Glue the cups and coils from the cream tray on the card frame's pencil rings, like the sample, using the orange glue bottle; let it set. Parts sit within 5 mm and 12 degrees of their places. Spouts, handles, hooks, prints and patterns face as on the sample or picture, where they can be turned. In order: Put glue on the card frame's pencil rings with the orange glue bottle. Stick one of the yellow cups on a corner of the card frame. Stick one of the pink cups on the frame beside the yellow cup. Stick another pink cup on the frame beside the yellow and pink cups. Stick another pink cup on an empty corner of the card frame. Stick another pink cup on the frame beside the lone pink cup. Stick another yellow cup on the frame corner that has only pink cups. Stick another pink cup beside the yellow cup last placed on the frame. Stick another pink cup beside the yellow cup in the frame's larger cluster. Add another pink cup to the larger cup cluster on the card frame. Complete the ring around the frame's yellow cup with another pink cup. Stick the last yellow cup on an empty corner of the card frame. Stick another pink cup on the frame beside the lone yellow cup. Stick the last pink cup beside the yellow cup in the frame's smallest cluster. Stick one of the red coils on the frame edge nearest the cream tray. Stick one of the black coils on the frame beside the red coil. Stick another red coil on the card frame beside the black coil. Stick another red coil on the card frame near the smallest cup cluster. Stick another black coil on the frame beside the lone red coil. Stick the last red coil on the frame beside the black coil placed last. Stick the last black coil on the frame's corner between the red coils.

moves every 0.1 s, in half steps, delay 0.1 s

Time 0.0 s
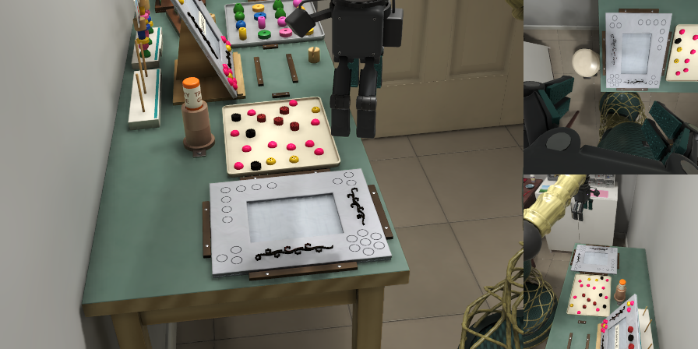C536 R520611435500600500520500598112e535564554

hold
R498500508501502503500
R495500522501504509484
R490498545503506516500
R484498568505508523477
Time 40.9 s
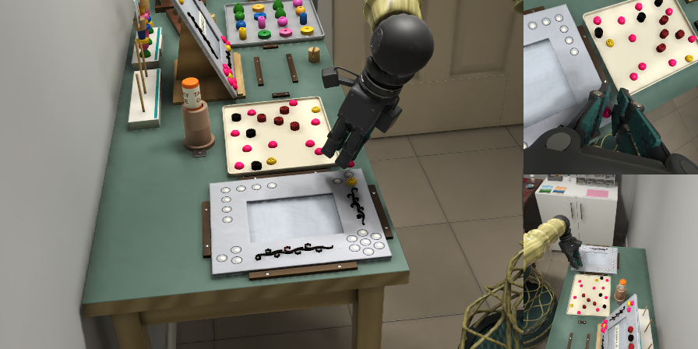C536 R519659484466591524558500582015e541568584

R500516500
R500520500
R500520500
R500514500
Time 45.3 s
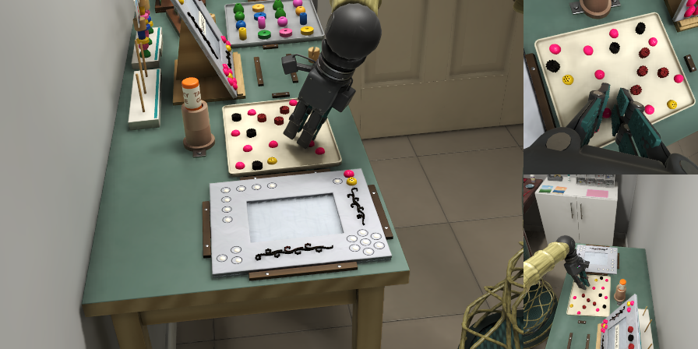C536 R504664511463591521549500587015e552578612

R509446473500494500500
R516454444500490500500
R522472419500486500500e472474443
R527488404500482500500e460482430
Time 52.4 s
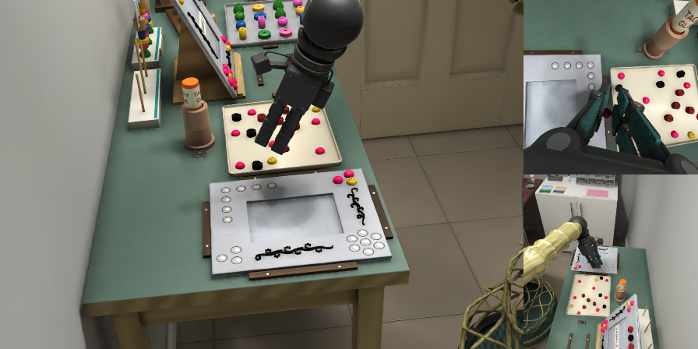C536 R495651480458590510523500597015e540573588

R565500405500490500500
R566500406498490499500
R566500406499492497500
R565504405501492498500e477490408
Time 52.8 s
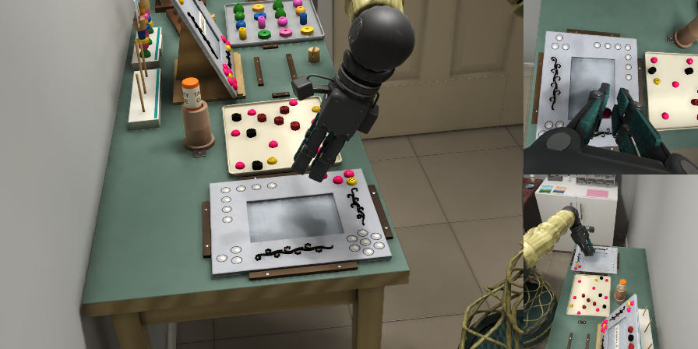C536 R510651460458590507516500599015e536568570

R562508407500490500500
R556520419498490499500
R546528435498490499500
R528532459498492499500
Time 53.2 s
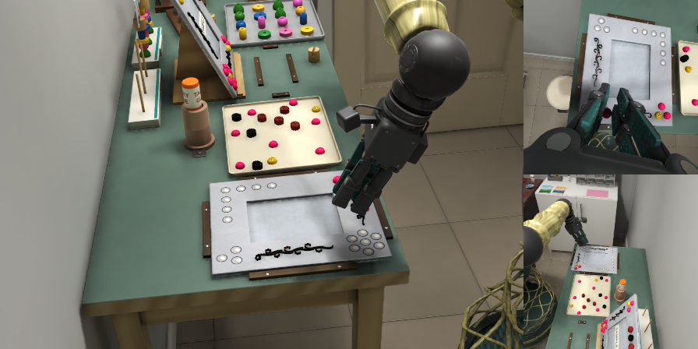C536 R522654441458591504510500600015e532567552

R513530479500494500500
R506518496
hold
hold
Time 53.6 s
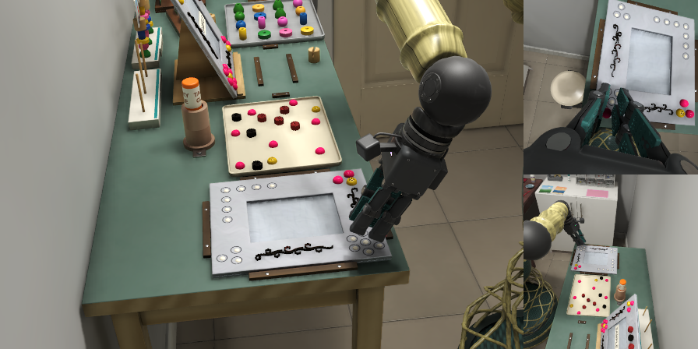C536 R525659437458590503506500600015e531568548

hold
R498508499
R497516497
R499518497
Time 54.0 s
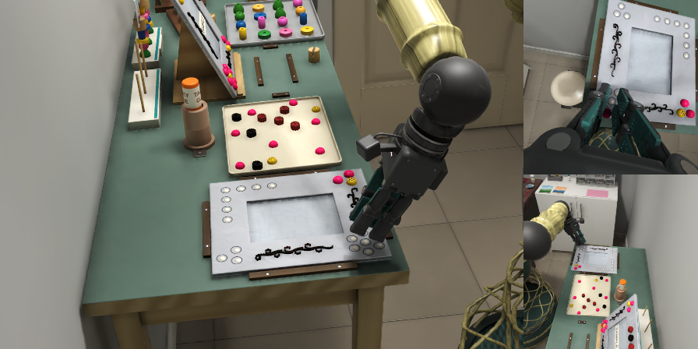C536 R525660437458591503506500600015e530569548

R500516500
R500514500
R500510500
hold
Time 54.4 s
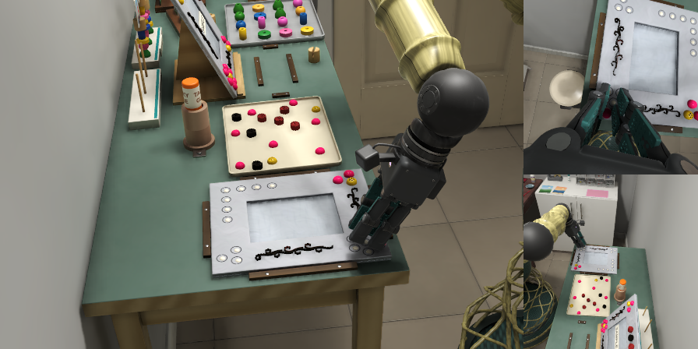C536 R525664437458591503506500600015e529570547

R500502500500500500505
hold
hold
hold
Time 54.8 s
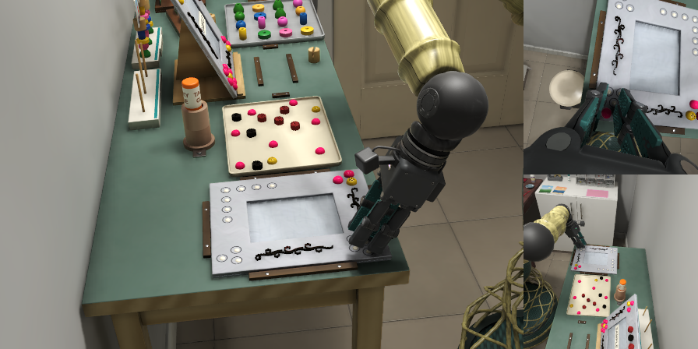C536 R525664437458591503506500600020e529571547

R500498500
R500486500
R499472502
R493456516500502500500
R483446534500504500500
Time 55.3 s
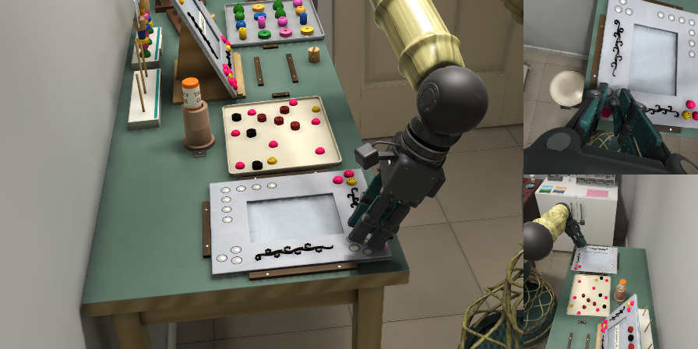C536 R525660438458591503506500600020e531568549

R469454562500508500500e518490573
R458470585500510500503
R450486595500512500503
R449494597500512500500
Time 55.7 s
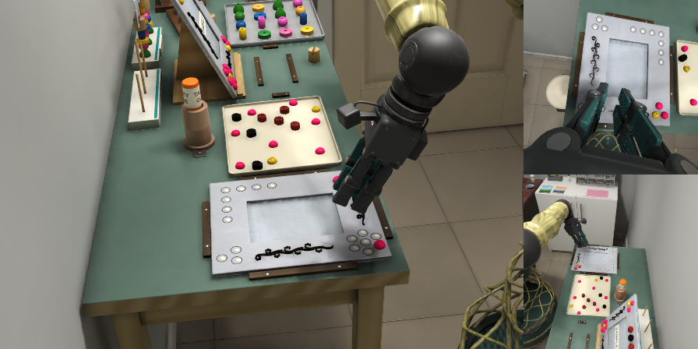C536 R517652452458591505512500599023e535567568

R451498598500512500500
R449500599500512500500e525518590
R449500597502512501500e525520584
R449500597502512501500e529520579
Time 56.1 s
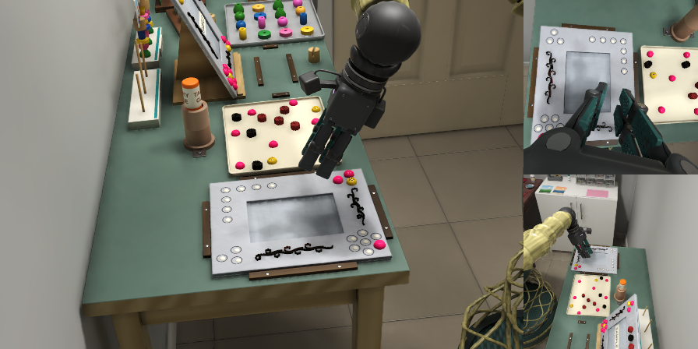C536 R506651473459591508521501598023e541571587

R451500598502512501500
R451500598500514500500
R449506597500512500500
R453512594502512501500
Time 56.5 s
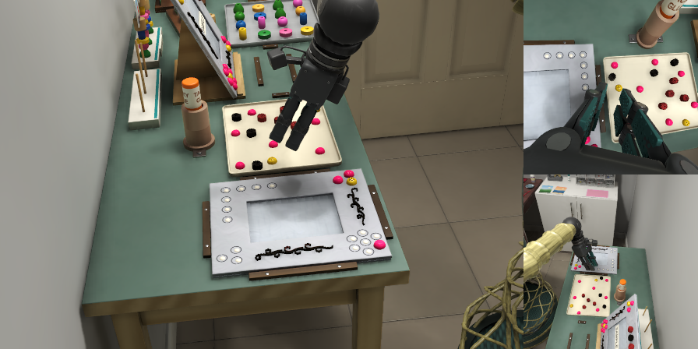C536 R495652494460591512530501595023e548575604

R459524581502512501500e520528549
R469532562502512501500e509530537
R482536536500510500500
R491530516500506500500
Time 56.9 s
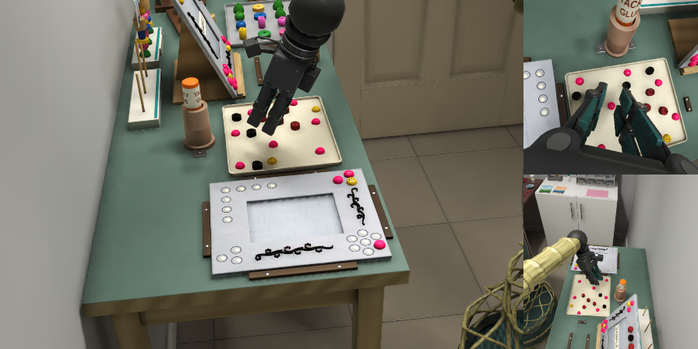C536 R487657511461591516538500593023e551581612

R499518504
R501506498502502501500
hold
R501498498
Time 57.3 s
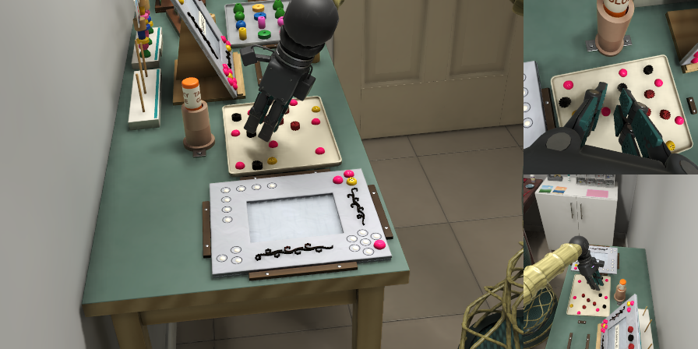C536 R487661512461591517540500592023e550582612

R500500500
R500508500
R500516500
R500520500
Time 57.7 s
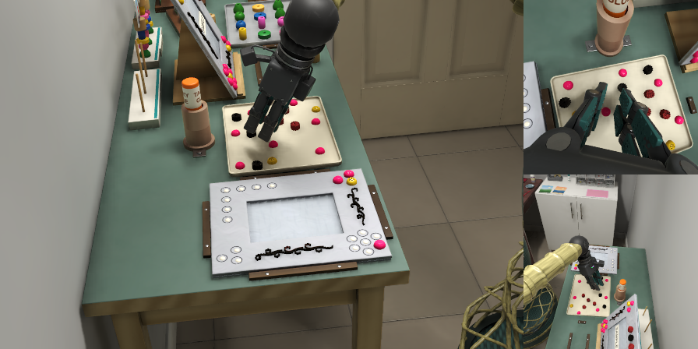C536 R487662512461591517540500592023e550582612

R500518500
R500514500
R500508500
R500504500
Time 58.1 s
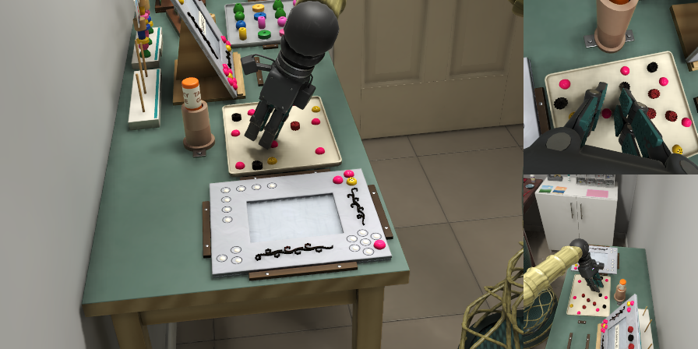C536 R486665512461591517540500592023e549584612

hold
R500502500500500500490
hold
hold
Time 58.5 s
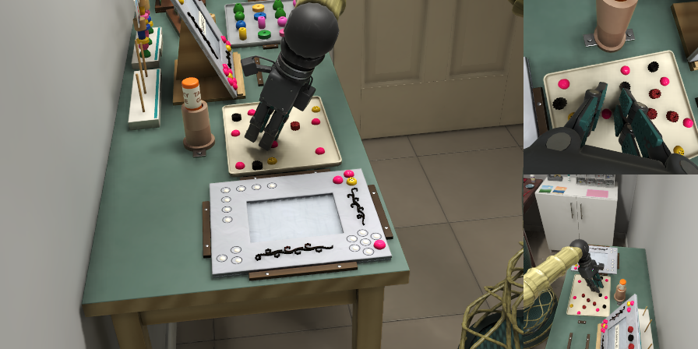C536 R486666512461591517540500592015e549584612

hold
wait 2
R502488501
R503472499
R506454489
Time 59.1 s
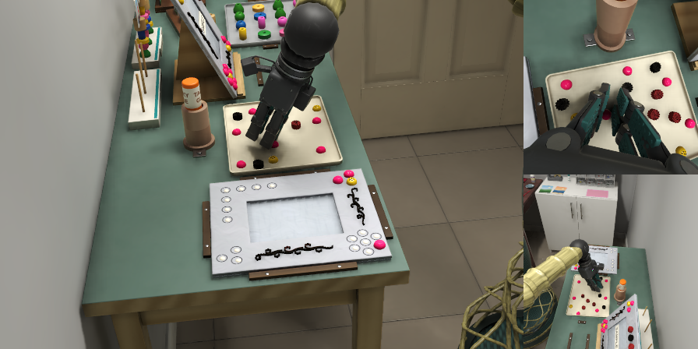C536 R487664512461591517540500592015e550582612

R512444477500502500500
R527448450500504500500e491468463
R541460425500506500500e478466444
R549480413500508500500e469468427
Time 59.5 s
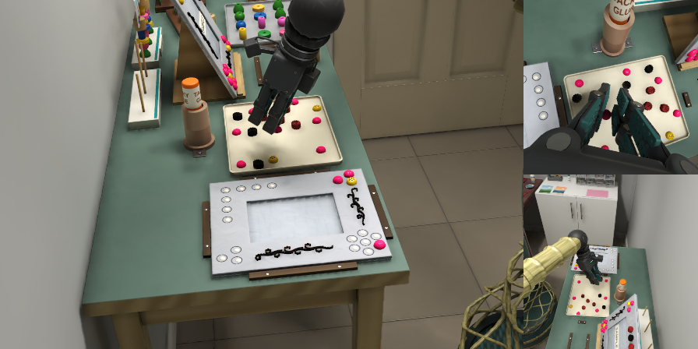C536 R491653504462591518542500591015e548575604

R551490409500508500500e467468420
R551496409500508500500e467472415
R551498407500508500500e468474412
R551502407500506500500
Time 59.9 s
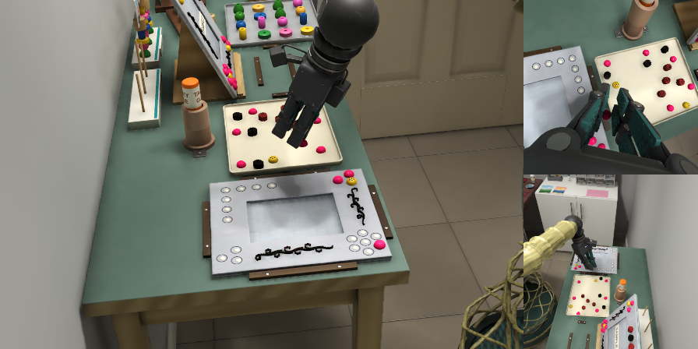C536 R502651485462590520547500588015e541569586

R551500407500506500500
R551500409501506498500
R553500408498506499500
R553504410498508499500
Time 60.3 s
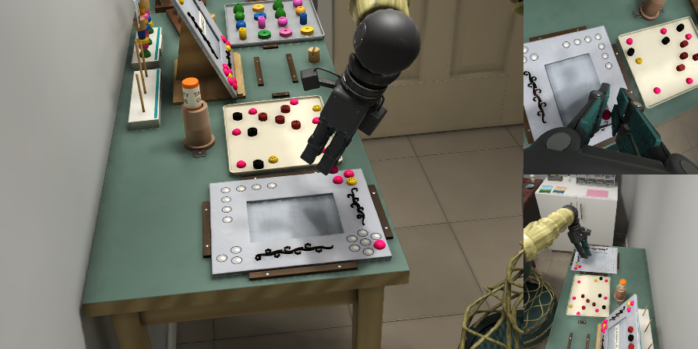C536 R513651465464590522551500586015e537564565

R549510413500508500500e481496403
R541520425500506500500e482504412
R534530442500506500500
R520530464498506499500
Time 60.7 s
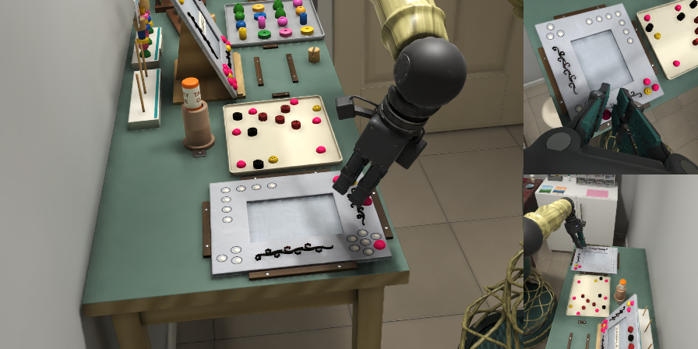C536 R523655448465590524556500583015e534563546

R509528484
R503516497
hold
R500500500
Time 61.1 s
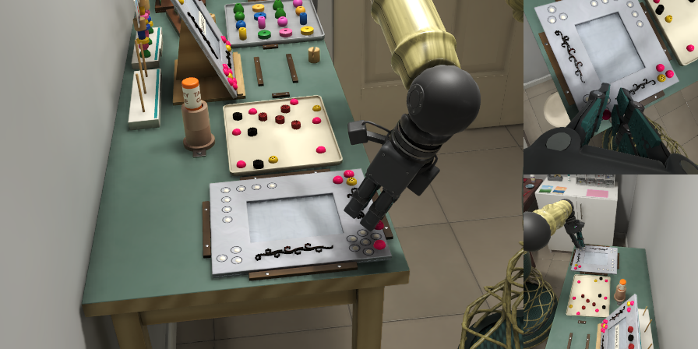C536 R525659445465591524558500582015e532565543

R500500500
R500502500
R500508500
R497516501
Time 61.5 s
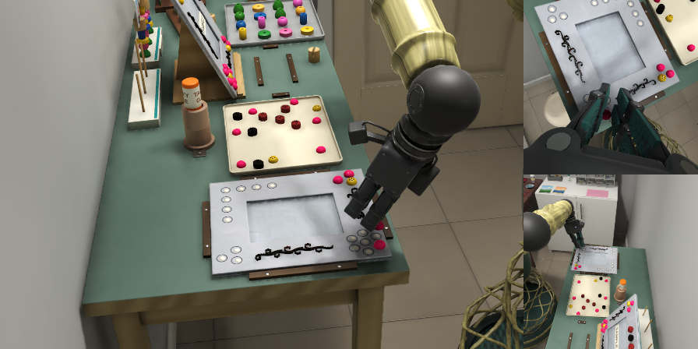C536 R525660444465591524558500582015e532565542

R497518501
R498518499
R500514500
R500510500
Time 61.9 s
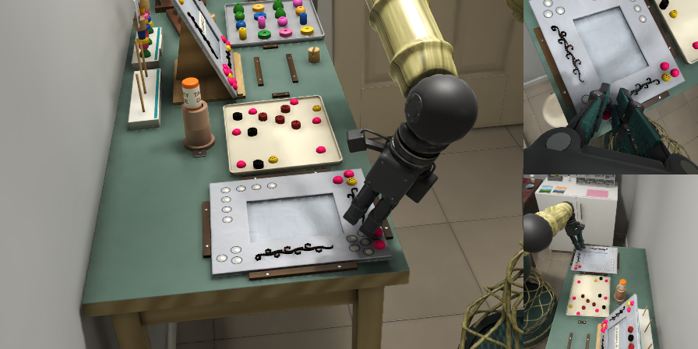C536 R525663445465591524558500582015e531567542

hold
R500502500500500500504
hold
R500498500
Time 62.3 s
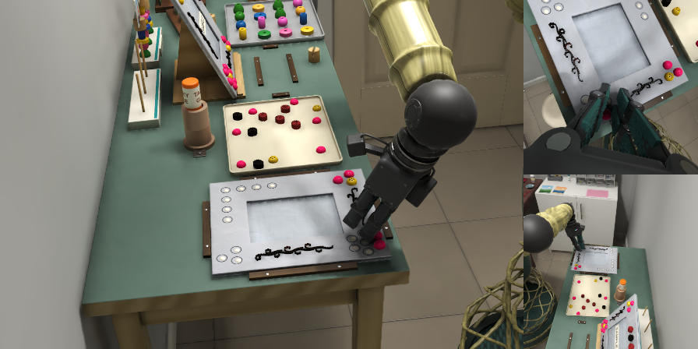C536 R525664445465591524558500582019e531567542

R500488500
R499474502
R492458510500496500500
R482448524500488500500
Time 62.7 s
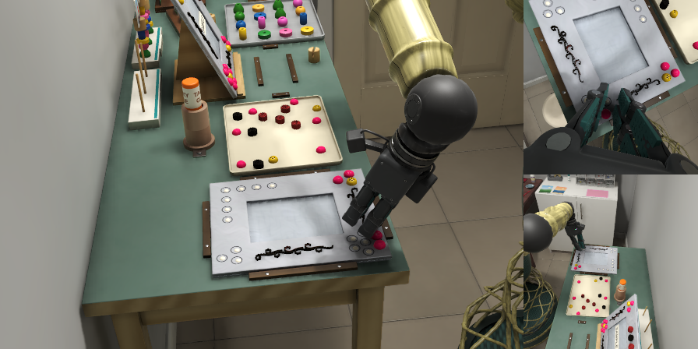C536 R525661445465591524557500582019e533565544

R464454547500480500500
R448468569500474500503
R440482581500470500500
R439492583500468500500
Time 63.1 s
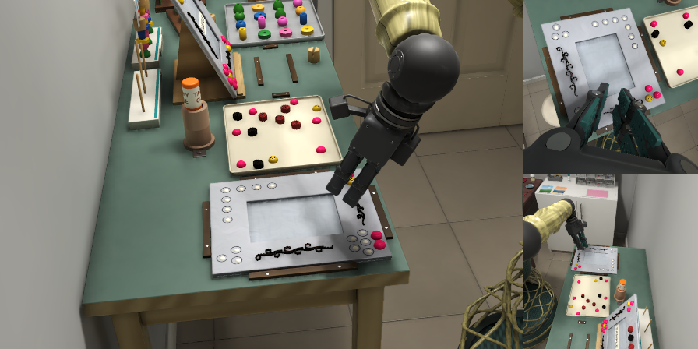C536 R516652456462591518544500590022e536565564

R440496581500470500500e515536614
R440500581500470500500e519540609
R440502581502470501500e524540607
R440502581502470501500
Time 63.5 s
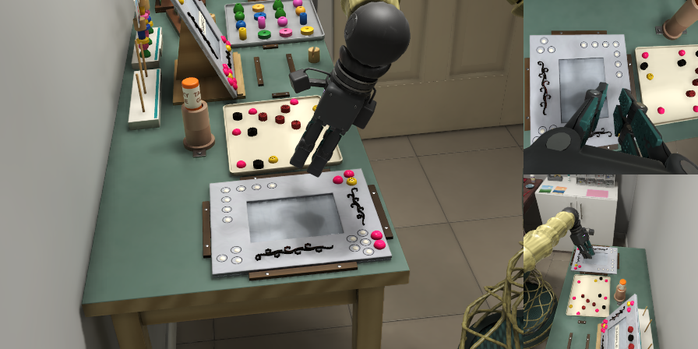C536 R502651474459591509521500598022e540573588

R440506579500470500500
R443512578500470500500
R454524565499470502500
R466534548499472502500
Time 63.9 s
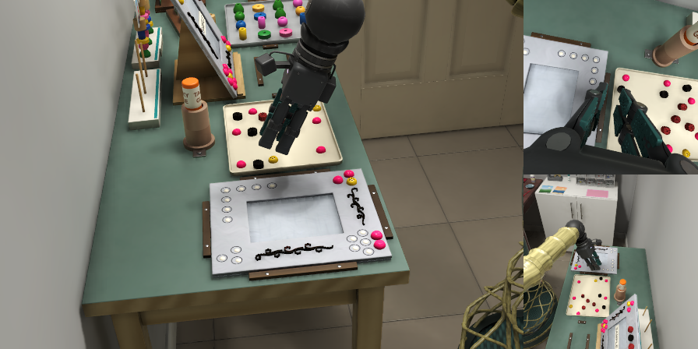C536 R490653491458591500499500600022e546583608

R479534527500476500500
R491528510500484500500
R497516501
R500506500500498500500
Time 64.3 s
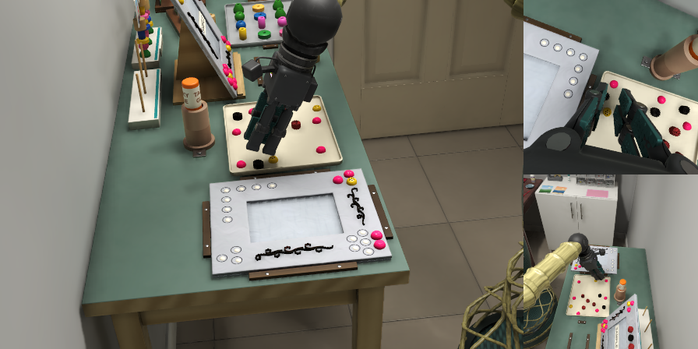C536 R486660496458591493484500599022e547589613

hold
hold
R502508501
R505516504
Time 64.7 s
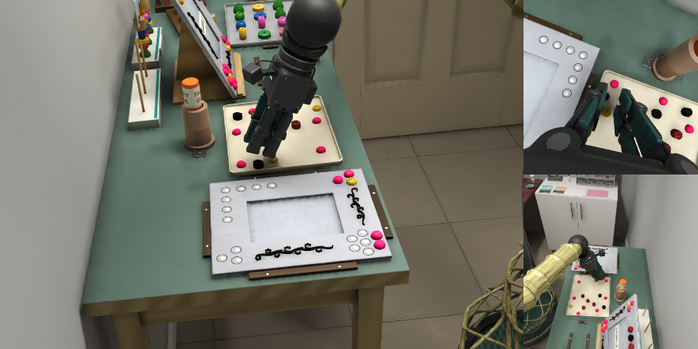C536 R486660496459591493483500599022e547589613

R503520505e496516505
R501518503
R500514500
R501510498
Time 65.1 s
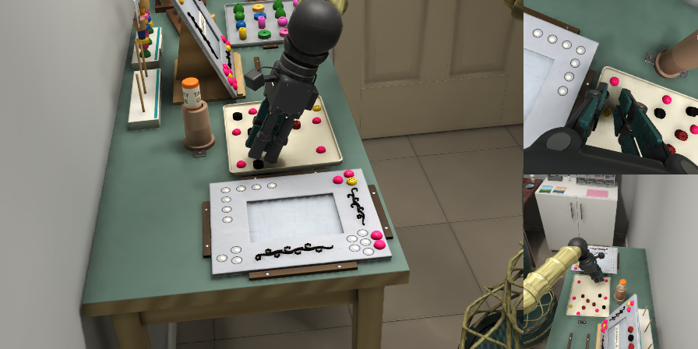C536 R486665497459591493484500599022e547592614

R501506498
hold
R500502500500500500491
hold
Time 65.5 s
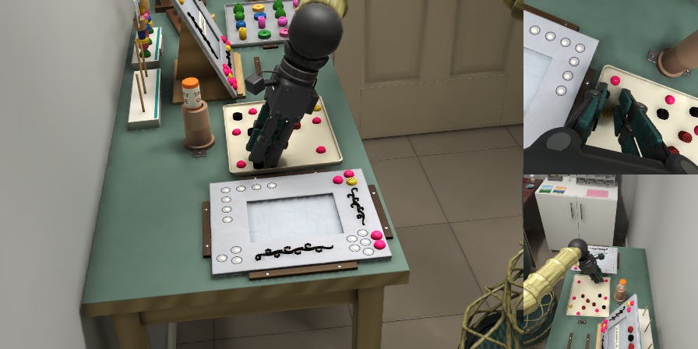C536 R486665497459591493484500599022e547592614

hold
hold
hold
hold
R501488498
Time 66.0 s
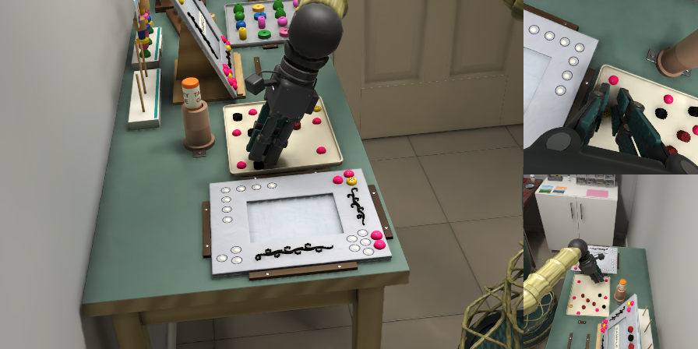C536 R486666497459591493484500599015e547592614

R501474496
R506454489500498500500
R512442477
R529446450500496500500e492468468
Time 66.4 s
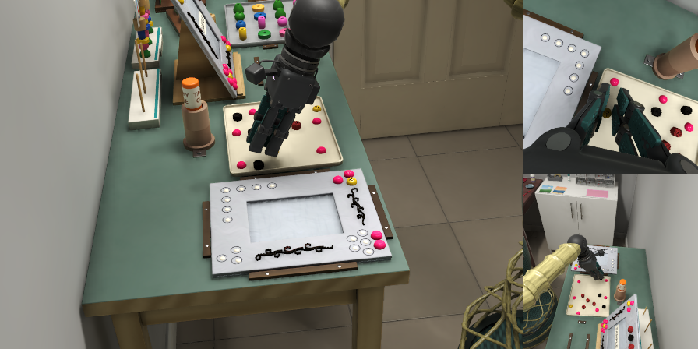C536 R488657495459591493483500598015e548587613

R544462424500492500500e478470451
R551480409500492500500e469470435
R552490405500492500500e467472428
R554496406500492500500e466478424
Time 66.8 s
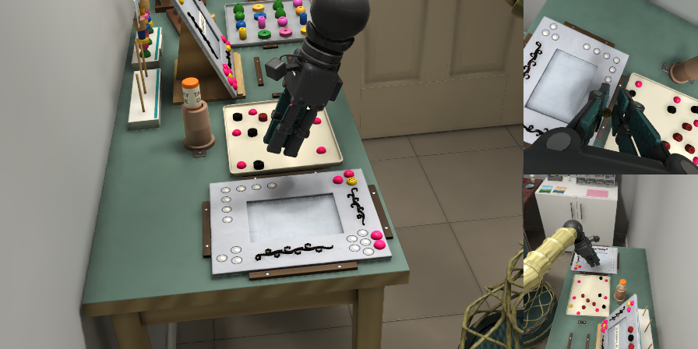C536 R498651477459591490477500597015e542580600

R554498406500492500500e467480422
R554500406500492500500e468480418
R552502405500492500500e469480414
R551504407498492499500e472484413
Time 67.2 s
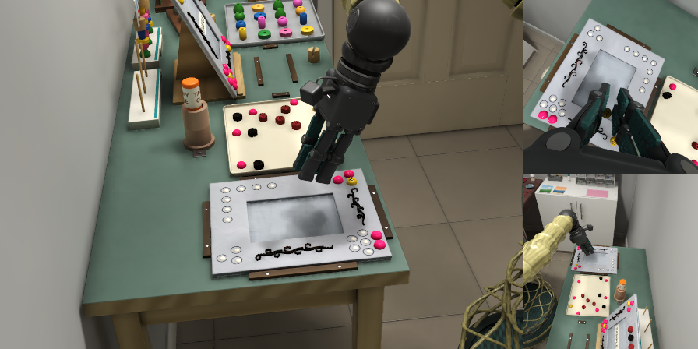C536 R510651457459591489472499596015e535575582

R553510410498492499500e474490414
R546520423500492500500e475498422
R535528438500492500500
R521532463
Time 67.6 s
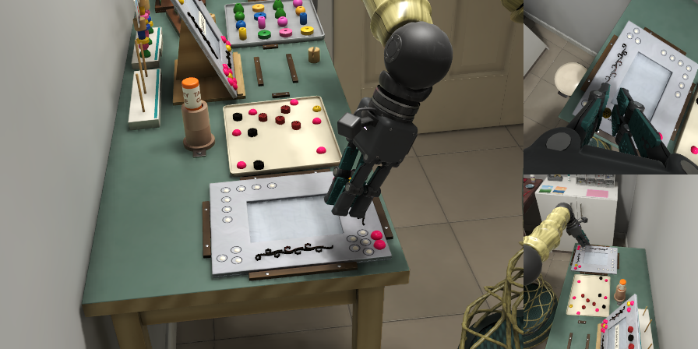C536 R519655440460591487467499594015e530574564

R509528484498496499500
R503516497
hold
hold
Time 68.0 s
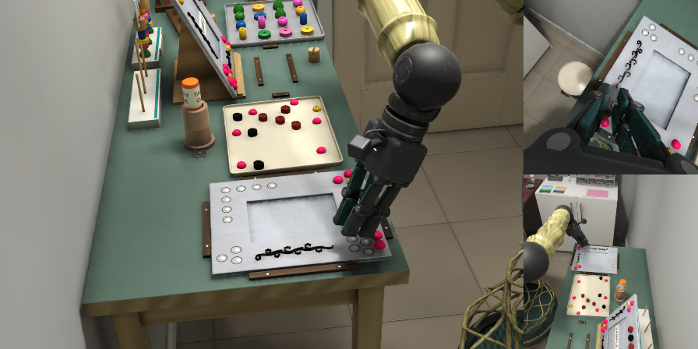C536 R521659438461591485465500594015e529576562

hold
R501508498
R501516498
R501520498
R500518500
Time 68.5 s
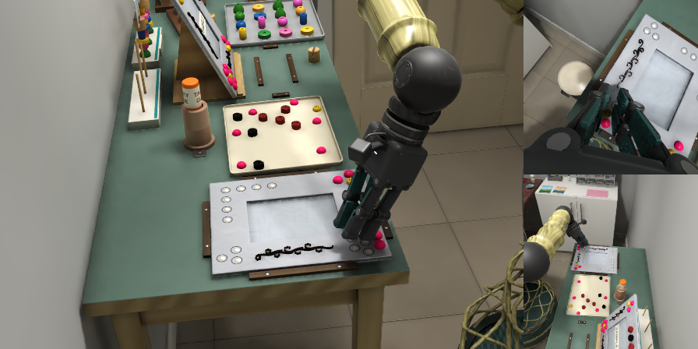C536 R521662438461591485465500594015e528577561

R500512500
R500508500
hold
R500502500500500500505
